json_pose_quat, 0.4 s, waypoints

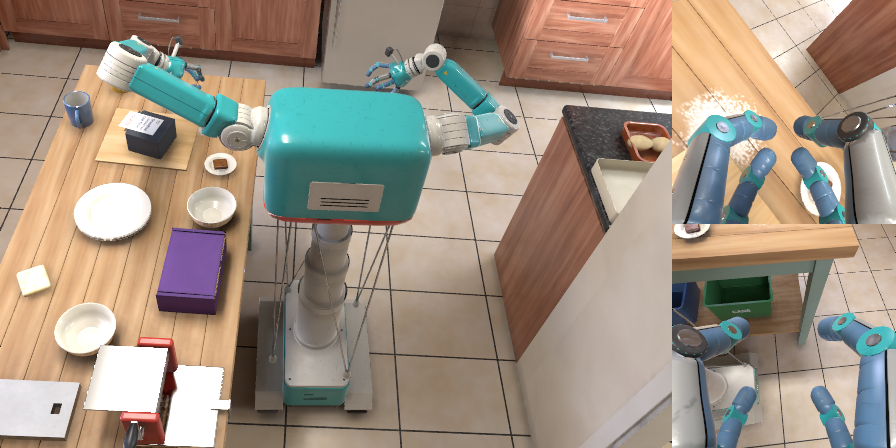R 391 -124 1099, 11 76 -64, 63 -55 -54, 69, tips 0 -42 123, 41 0 123, 0 41 123, -42 0 123. L 363 428 1093, 26 -71 -65, 6 -66 75, 23, tips 0 19 121, 17 0 120, 0 -18 120, -17 0 120. Base. Camera -1225 199 2329, 64 -11 -76, -4 -99 11
{"right": {"position": [0.391, -0.124, 1.099], "rotation": [0.377, -0.861, -0.286, -0.188], "gripper": 0.069, "thumb": [0.000, -0.042, 0.123], "index": [0.041, 0.000, 0.123], "middle": [0.000, 0.041, 0.123], "ring": [-0.042, 0.000, 0.123]}, "left": {"position": [0.363, 0.428, 1.093], "rotation": [0.402, 0.906, 0.080, 0.108], "gripper": 0.023, "thumb": [0.000, 0.019, 0.121], "index": [0.017, 0.000, 0.120], "middle": [0.000, -0.018, 0.120], "ring": [-0.017, 0.000, 0.120]}, "base": [0.000, 0.000, 0.000]}

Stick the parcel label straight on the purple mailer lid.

{"right": {"position": [0.391, -0.123, 1.100], "gripper": 0.070}, "left": {"position": [0.339, 0.503, 1.085], "rotation": [0.410, 0.885, 0.214, 0.050], "gripper": 0.032, "thumb": [0.000, 0.023, 0.124], "index": [0.023, 0.000, 0.123], "middle": [0.000, -0.023, 0.124], "ring": [-0.023, 0.000, 0.124]}, "base": [0.001, 0.000, -0.001]}
